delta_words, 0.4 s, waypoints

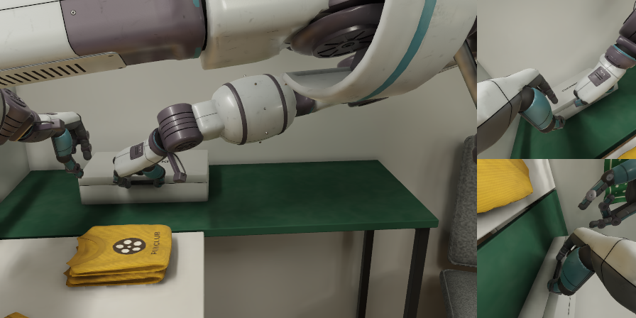R -245 453 1061, -2 75 67, -100 0 -4, 35, tips 20 20 153, 21 95 155, 9 56 79. L -357 364 978, 18 92 35, -8 37 -93, 21, tips 21 -29 154, 22 -87 155, 9 -54 93. Base. Camera 519, 0 35 94, 100 1 0

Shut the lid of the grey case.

R right 1 down 1 tipaway 0 open 3t500498500i500502500m500500500 L left 1 away 1 open 22t500516500i499484500m500500500 B500500500
